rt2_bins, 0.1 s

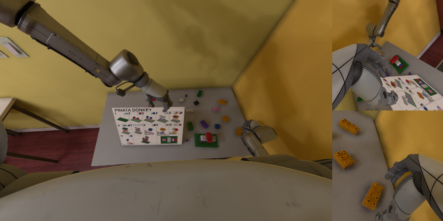R 373 -568 68, 0 0 -100, 79 -62 0, 76, tips 11 5 134, 26 97 135, 6 97 135, -11 44 71. L 415 8 375, 0 0 -100, 31 95 0, 42, tips 14 -22 134, 26 -80 135, 7 -80 135, -11 -43 71. Base. Camera 120 -7 853, 50 -3 -87, -7 -100 0

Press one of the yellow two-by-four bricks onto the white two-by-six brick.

0 131 128 122 128 128 128 70 128 128 128 128 128 128 128 128 128 128 128 128 128 128 128 128 128 128 151 128 128 128 128 128 128 128 128 128 128 128 128 128 128 128
